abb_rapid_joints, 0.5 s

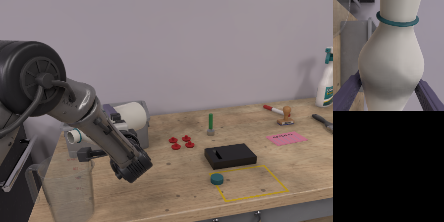R joints 37 -18 58 104 124 65 -56, 457 -116 192, 98 21 -4, 6 -7 100, 77. Camera -249 -156 487, 92 -15 -36, -18 -98 -5
MoveAbsJ [36.7,-17.8,58.0,103.6,123.9,65.2,-56.2], vmax, fine, tool0;
g_MoveTo 76.7;

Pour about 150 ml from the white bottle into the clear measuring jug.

MoveAbsJ [36.6,-19.1,59.0,103.1,124.9,66.5,-60.4], vmax, fine, tool0;
g_MoveTo 66.0;
